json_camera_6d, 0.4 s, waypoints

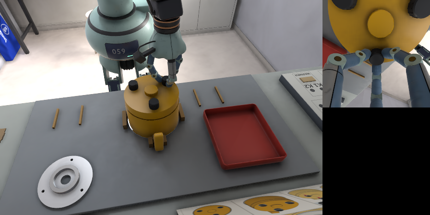R 17 -83 579, 3 67 74, -26 -71 65, 20, tips 0 -19 146, 17 9 147, -13 9 146. Base. Camera 518, -2 -67 -74
{"arm": {"position": [0.017, -0.083, 0.579], "rotation": [-0.965, 0.210, -0.156, -0.260, -0.710, 0.654], "gripper": 0.020, "thumb": [0.000, -0.019, 0.146], "index": [0.017, 0.009, 0.147], "middle": [-0.013, 0.009, 0.146]}, "base": [0.000, 0.000, 0.000]}

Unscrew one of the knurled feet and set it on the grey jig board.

{"arm": {"position": [0.014, -0.082, 0.578], "rotation": [-0.999, 0.035, 0.003, -0.024, -0.739, 0.673], "gripper": 0.027, "thumb": [0.000, -0.021, 0.146], "index": [0.020, 0.011, 0.147], "middle": [-0.016, 0.010, 0.146]}, "base": [0.000, 0.000, 0.000]}
